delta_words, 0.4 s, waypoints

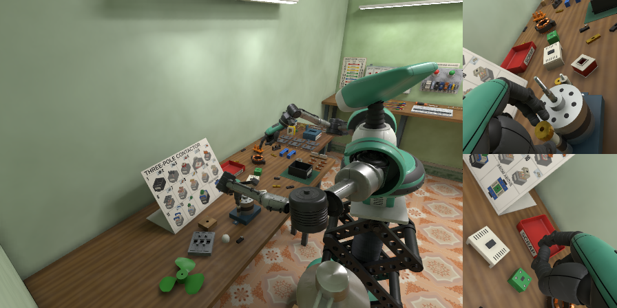R 198 578 1239, 0 100 1, -99 0 12, 0, tips 33 78 94, 29 110 121, 5 40 64, -10 37 58, -22 37 55. L 5 660 887, 12 98 15, -5 16 -99, 26, tips 15 -26 124, 23 -66 125, 6 -67 125, -10 -42 62, -22 -40 57. Base. Camera 1578, -2 44 90, 100 4 0

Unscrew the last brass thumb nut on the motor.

R right 1 down 1 away 1 tipaway 0t500500500i499499500m500500500r500500500l500500500 L tipaway 6 cw 49 tipleft 8 open 1t500499500i500499500m500501500r500500503l501500502 B500500500
